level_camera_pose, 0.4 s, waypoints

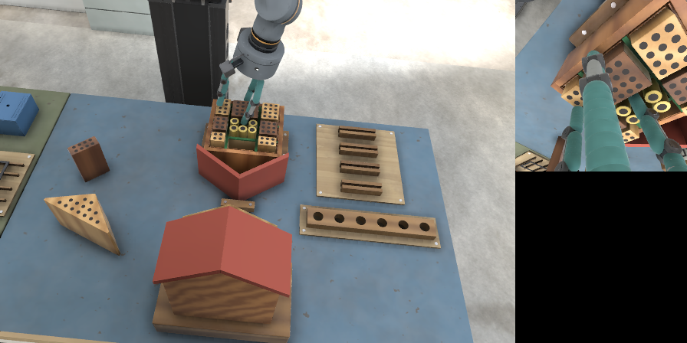R -5 741 722, -24 97 1, 97 24 -8, 73. Base. Camera 1666, 5 81 58, 100 -6 0
R499685431476597501597524492073 B500500500

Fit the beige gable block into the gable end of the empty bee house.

R496678428476597500597524489076
